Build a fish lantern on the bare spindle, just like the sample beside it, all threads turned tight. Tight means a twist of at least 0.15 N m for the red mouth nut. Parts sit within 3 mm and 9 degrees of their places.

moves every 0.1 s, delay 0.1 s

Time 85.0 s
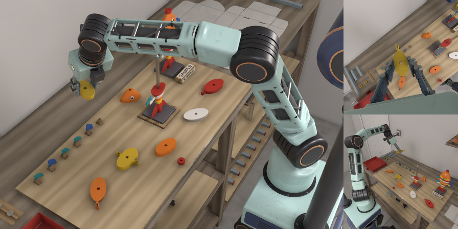C544 R441693484476588541587501549043e541629429

R527502531500519500500
R527501531500518500500
R527500531500518499500
R527500531500519499500
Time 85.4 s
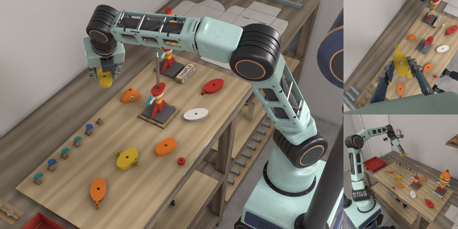C544 R453694497488588546597501523043e541629430

R526501530501519500500
R527501531501519500500
R528501531500519499500
R527501531500519500500
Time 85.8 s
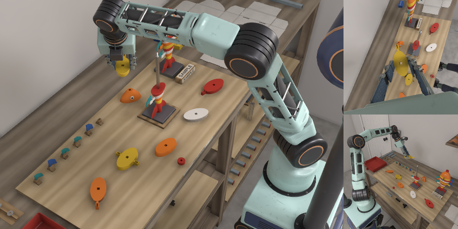C544 R465694511502588548600501494043e538630433

R526501531500519500500
R527500530500519500500
R527500531501519499500e485509509
R525500529501517499500e485510510
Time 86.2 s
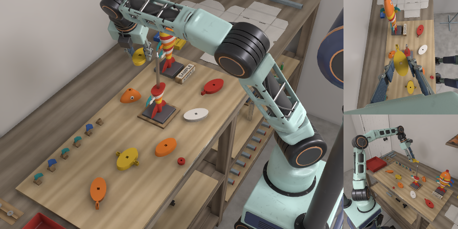C544 R477694524515588545594501466043e533633437

R521500525500515500500e488509512
R516500518500511500500
R510500511501507500500
R504500505
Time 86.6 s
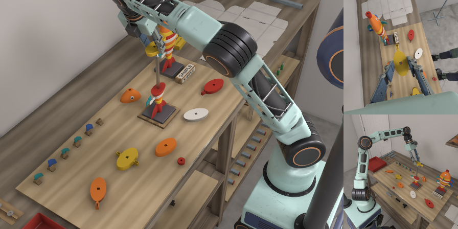C544 R485694533524588541585501448043e530636441

hold
R501500500500500500500
hold
hold
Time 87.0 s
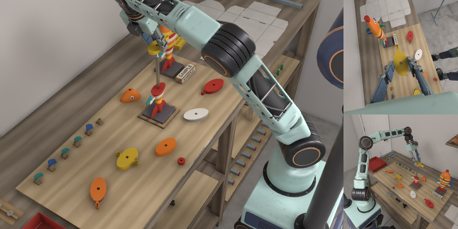C544 R486694534525588541585501447043e530636441

R499502500
R499504500
R500506500
R500508500500500501500
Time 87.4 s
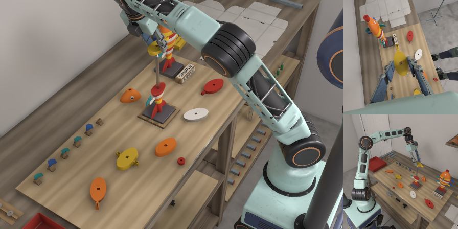C544 R486695534525588541585501447043e529636441

R500511500
R500513500
R500517500
R500522500
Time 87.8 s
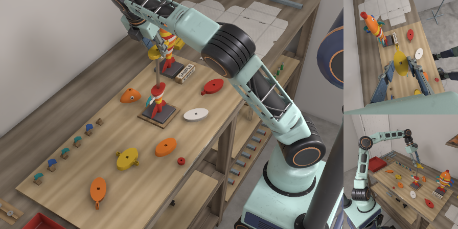C544 R486700534524588541585502447043e529636441

R500528500
R500535500
R500540500
R500542500
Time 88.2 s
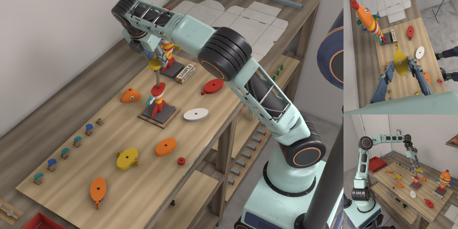C544 R486712534524588541585502447043e527638440

R500541500
R500537500
R500530500
R500522500
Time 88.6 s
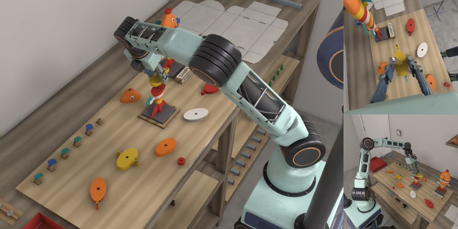C544 R486731534524588541585502447043e521643440

R500512500
R500506500500500500517
R500502500
hold
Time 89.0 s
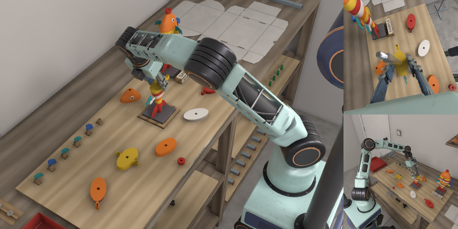C544 R486736534524588541585502447044e520644440

hold
hold
hold
R498498497
R495495493
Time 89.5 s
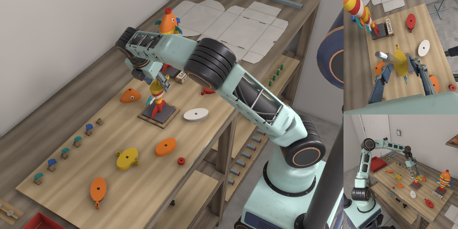C544 R486736534524588541585502447060e520644440

R491490487
R488488482499500500500
R482490481496500502500
R476495482493500504500
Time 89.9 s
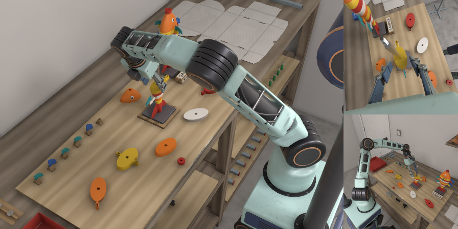C544 R481732528523589540585502447060e521643437

R471504486490500506500
R466511489487500508464
R464515492485500509500
R462517492484500509500
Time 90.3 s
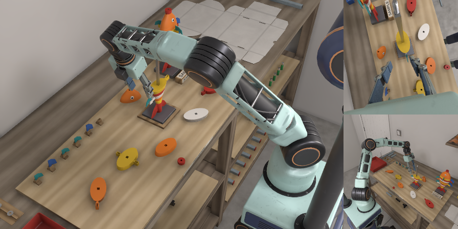C544 R468734522514596526585502447056e518646446

R462517492484500510500
R463517493485500510500
R463517493484500510500
R462518492484499510500
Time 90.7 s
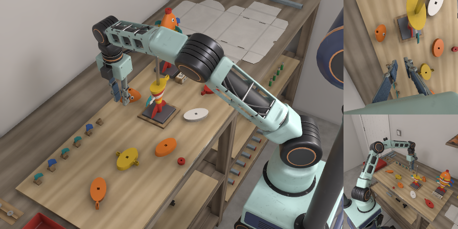C544 R452741519501600503584501446024e513655460

R462517492484500511500
R463516492484500511500
R466515494486500509500
R470514494487500508500
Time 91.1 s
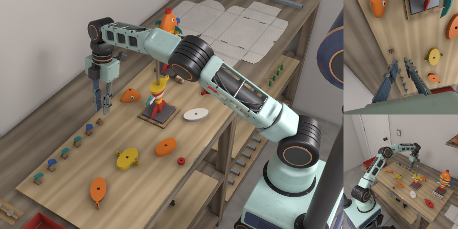C544 R436748516487597480585500447024e510668474

R478510495491500507500
R486507498494500505500
R493503499
hold
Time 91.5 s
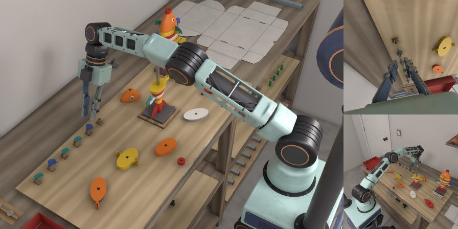C544 R428752514480593469585500447024e509676480

R500500499
hold
hold
R500504500
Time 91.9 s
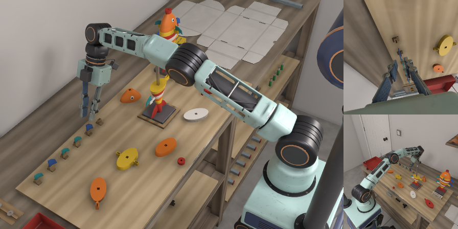C544 R427752514479593469585501447024e509676480

R500508500
R500514500501500499500
R500517499
R500518499501500499500
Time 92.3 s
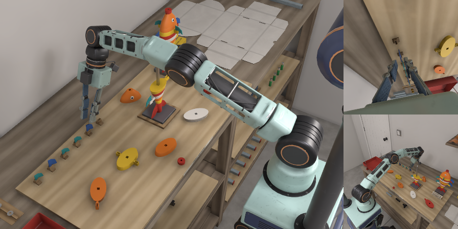C544 R427757514480593469585501447024e508677480

R500515500501500500500
R500510500
R500506500
hold
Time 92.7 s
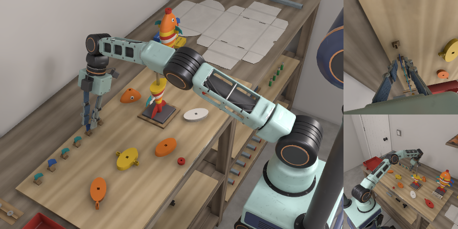C544 R427762514480593470585501447024e507679480

hold
R500500500500500500475
hold
hold
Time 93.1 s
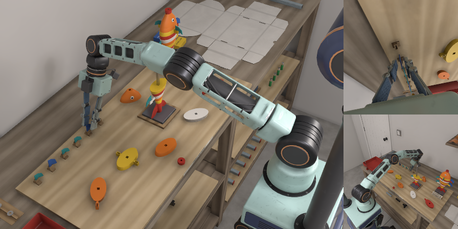C544 R427763514480593470585501447023e507679480

hold
hold
hold
R500499500
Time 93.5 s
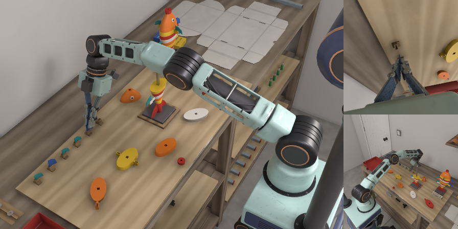C544 R427763514480593470585501447002e507679480

R500498500
R500496500
R500491500
R501486501
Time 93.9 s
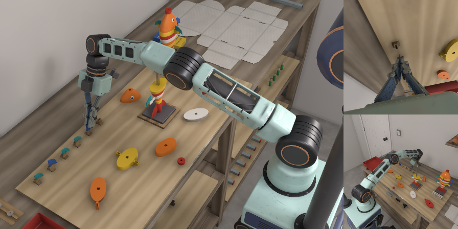C544 R427761514480593470585501447002e508678479

R503480503
R505476506
R513475512
R520477519e508486503
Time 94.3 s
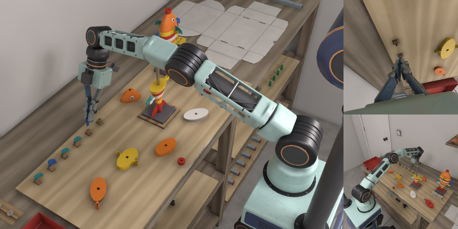C544 R429754515480593470585501447002e509675480

R529481526e511486507
R533484531501500499500
R536486534
R536485535
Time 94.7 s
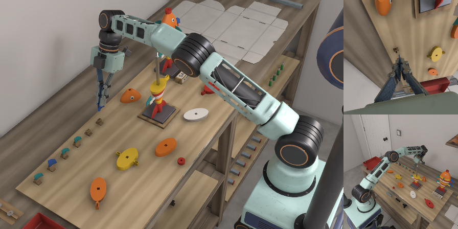C544 R442744527480594471585501447002e516667484

R538486535
R537487534
R536486534
R536486534
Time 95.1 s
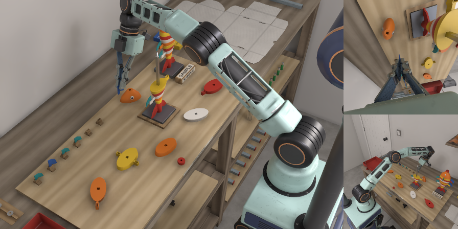C544 R459738542481594471585501447002e523664491

R539487528
R541487521501500499500
R544487511
R546487503
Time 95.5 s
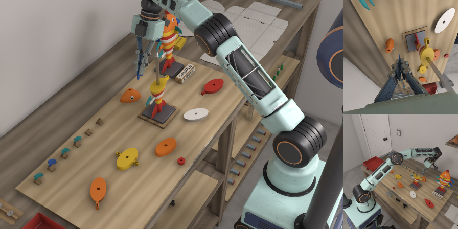C544 R476732553481594472585501447002e531658494

R545489498
R539490495e512477487
R528493496500500499500
R517496497
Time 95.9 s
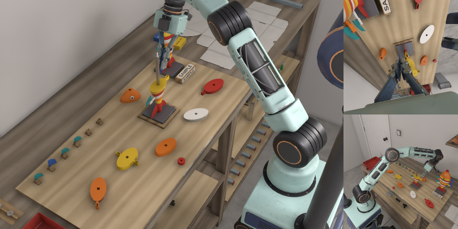C544 R494728551481594472584501446002e537647489

R508499499
hold
hold
hold
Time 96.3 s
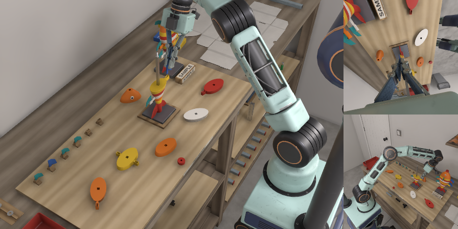C544 R497727551482594472584501446002e538646488

R500501499
R500502499
R499504499
R499506499
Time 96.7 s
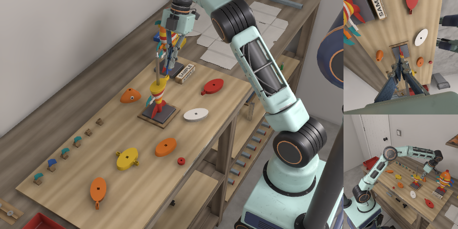C544 R497727551482594472584501446002e538646488

R499507499
R500508500501500500500
R500508500
R500507499
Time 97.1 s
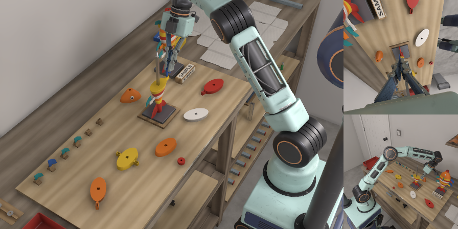C544 R497731551482594473584501446002e537647488

R500505500
R499503500500500500514
hold
hold
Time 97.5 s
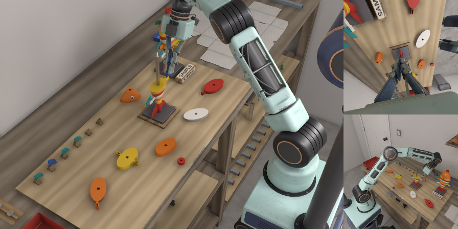C544 R497733550482595473584501446006e537647488

hold
hold
hold
R500495500
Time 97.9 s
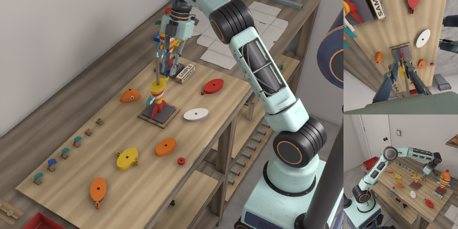C544 R497733550482594473584501446020e537647488

R501490498
R504485494501499500500
R508481487502498499500
R514480477503497498500
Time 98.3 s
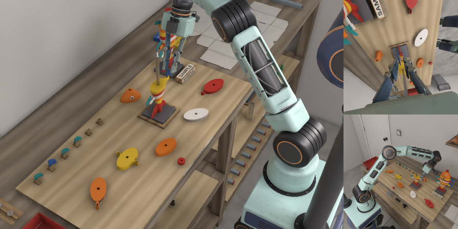C544 R499727548482595474585501448020e539643484

R520483467505496497540
R525486460506495496540
R527488456506495496540
R528489455506494496539
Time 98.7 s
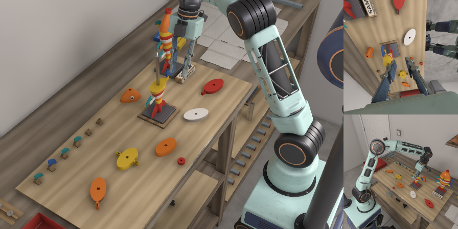C544 R508720531488598482588502453045e549629466

R528489455506494496500
R528489454507494496500
R525490456507494496500
R516495458507494496500
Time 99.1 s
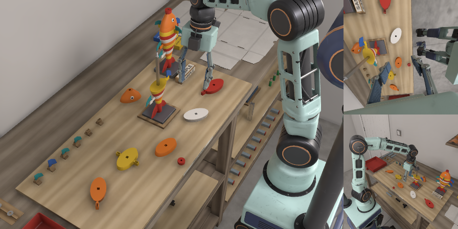C544 R519716512494599491592502461071e572619449

R504501461506494496500
R487509465506494497500
R473516469507495497500
R464520471507495497500
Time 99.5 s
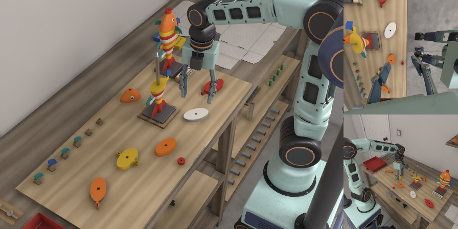C544 R517718498498600500595502469071e582618445

R461522471507494498500
R460523472507494498500
R460523472507494499500
R459523472507494499500
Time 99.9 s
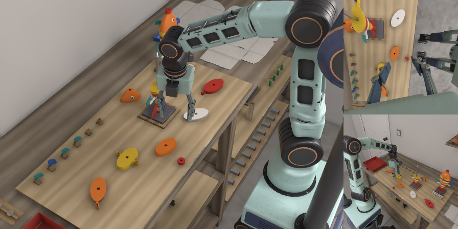C544 R497729484502599513598501478071e567619444

R460522472507494499500
R459522472507494500500
R459522472507494500500
R459522472507494500500e461516480
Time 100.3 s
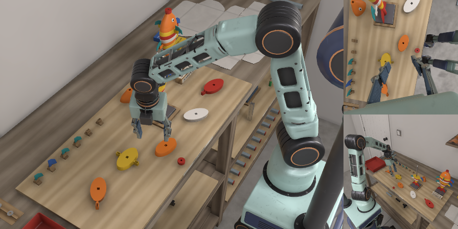C544 R479739472503597524599500487071e550624440

R459523472508494500500e461519477
R460522473508494501500
R459523472507494501500
R460522473507494501500
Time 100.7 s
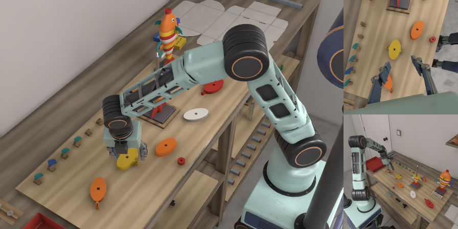C544 R461749460501594535600501496071e533634430

R460522473508494501500
R463520475507495501500
R467518477506495501500
R476513485504496501500
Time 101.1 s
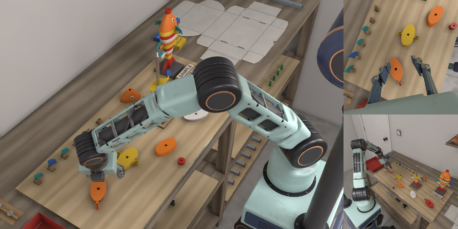C544 R445758449498589545600500503071e520647420

R485508490503498501500
R493503496
R498501499500499501500
hold
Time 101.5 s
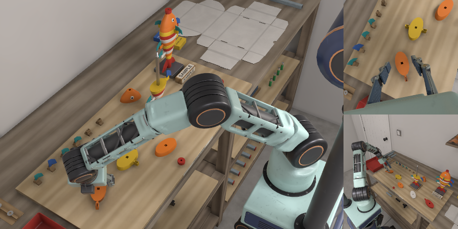C544 R441760446497588547600501505071e517651418

hold
R500503500
R500506500
R500510500
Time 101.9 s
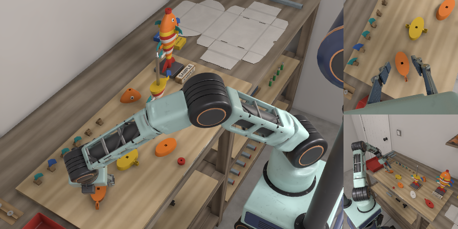C544 R441761447496588547600501506071e517651417

R500512500
R501513500
R500511500
R500507501
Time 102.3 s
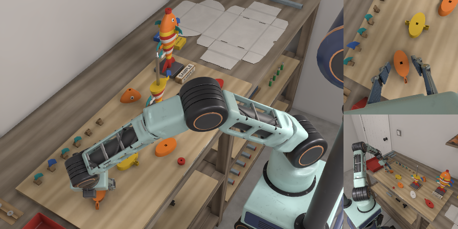C544 R441766447496588547600501506071e515654417

R500504501
hold
hold
R500500499500500500472
hold
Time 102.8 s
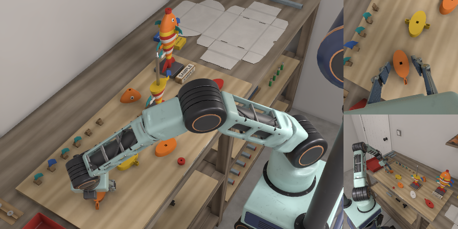C544 R441767447496588547600501506071e515654417

hold
hold
hold
hold
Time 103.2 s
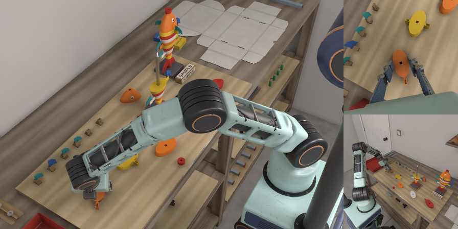C544 R441767447496588547600501506048e515654417

hold
R500496500
R500491501
R502482504
R505475510500502500500
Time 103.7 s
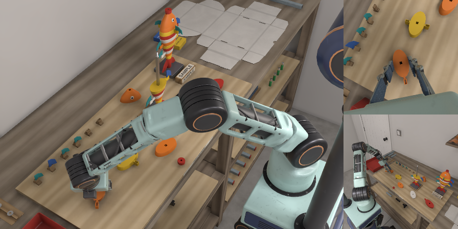C544 R441765447496588547600501506047e516652417

R509469518500504499500
R513467526500506499500
R516465533500507500500
R518464538501508500500
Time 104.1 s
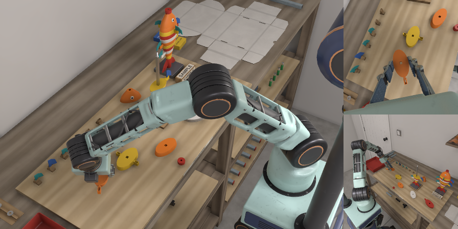C544 R445751456499588547600501499047e523643423

R519465539501508499500
R519465539500509499500
R519465539500509500500
R519465539500508500500
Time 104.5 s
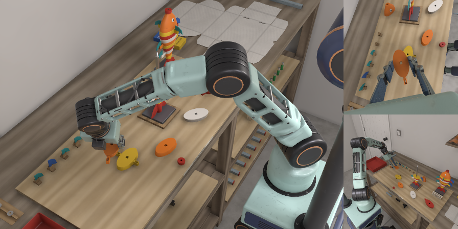C544 R454736472505588547599501487047e530636430

R519465539501508499500
R518466538501508499500
R518465539501508500500
R519465539500508500500
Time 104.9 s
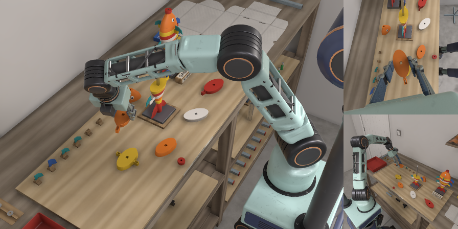C544 R463720489511588546597501475047e537631436

R519465538500508500500
R519465539501509500500
R518466538501509499500
R519466539500508499500
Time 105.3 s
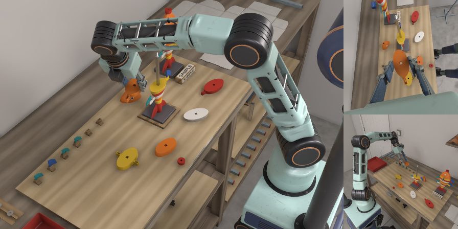C544 R471705506516588544593501463047e540629442

R520472541500508500500
R521479543501508500500
R519490541501507500500
R518497537501506500500
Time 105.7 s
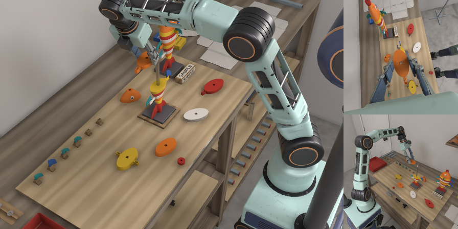C544 R481694523522588542588501452047e540629448

R514501528501505500500
R509502518500503500500
R504501508
R501500502
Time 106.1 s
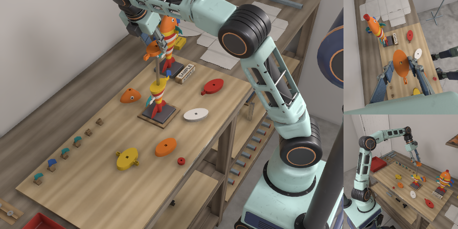C544 R486695534524588540585501447047e539630452

hold
hold
R500501500
R500503499
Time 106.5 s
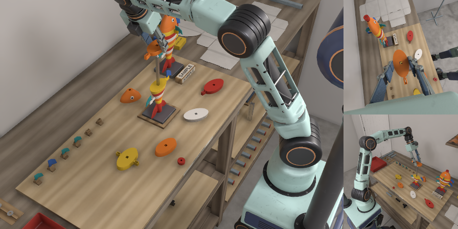C544 R486695534524588541585501447047e539630452

R500506499
R500508499
R500510499500501501500
R500512500
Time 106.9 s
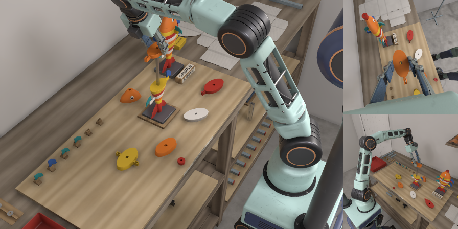C544 R486698534524588540584501446047e539630451

R500514500
R500518500
R499525500
R500531500
